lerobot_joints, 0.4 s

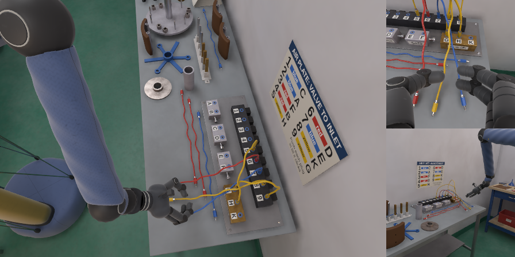R joints -14 101 -110 94 50 -35 -112, -70 -1071 124, 24 -66 -71, -94 -33 -1, 21, tips 0 -22 159, 15 21 160, -15 21 160. Torso joints 900. Base. Camera -252 -1130 1041, 46 7 -88, 13 -99 -1
{"j1.pos": -14.1, "j2.pos": 100.7, "j3.pos": -109.7, "j4.pos": 93.5, "j5.pos": 50.2, "j6.pos": -34.8, "j7.pos": -112.4, "grip.pos": 14, "thumb_x.pos": 0.0, "thumb_y.pos": -22.4, "thumb_z.pos": 158.8, "index_x.pos": 15.2, "index_y.pos": 20.9, "index_z.pos": 159.8, "middle_x.pos": -15.2, "middle_y.pos": 20.8, "middle_z.pos": 160.0, "t1.pos": 900.2, "forward.pos": 0.0, "left.pos": 0.0, "turn_left.pos": 0.0}

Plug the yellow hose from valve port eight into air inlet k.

{"j1.pos": -15.4, "j2.pos": 107.8, "j3.pos": -103.0, "j4.pos": 100.6, "j5.pos": 34.4, "j6.pos": -13.9, "j7.pos": -105.8, "grip.pos": 14, "thumb_x.pos": 0.0, "thumb_y.pos": -22.6, "thumb_z.pos": 158.6, "index_x.pos": 15.2, "index_y.pos": 21.4, "index_z.pos": 159.9, "middle_x.pos": -15.2, "middle_y.pos": 20.7, "middle_z.pos": 159.9, "t1.pos": 900.1, "forward.pos": 0.0, "left.pos": 0.0, "turn_left.pos": 0.0}
